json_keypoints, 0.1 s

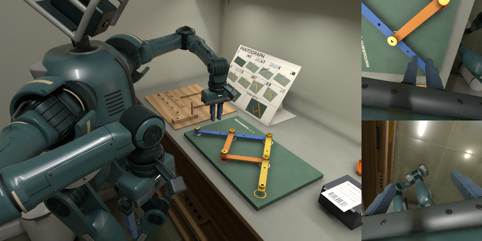R 311 -313 231, -1 0 -100, -38 -92 0, 110. L 386 247 139, 0 0 -100, -84 -55 0, 17. Base. Camera 466 -663 676, -20 83 -52, 97 22 -3
{"right": {"points": [311.9, -312.7, 350.7, 336.1, -252.5, 230.6, 286.2, -372.6, 230.8]}, "left": {"points": [386.3, 246.8, 259.5, 370.9, 237.3, 139.4, 401.6, 257.3, 139.5]}, "base": [0.0, 0.0, 0.000]}

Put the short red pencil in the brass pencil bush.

{"right": {"points": [311.7, -312.5, 350.8, 336.0, -252.4, 230.6, 286.1, -372.5, 230.9]}, "left": {"points": [348.7, 301.9, 257.5, 334.6, 290.6, 137.4, 362.6, 314.2, 137.5]}, "base": [-0.1, -0.1, 0.000]}
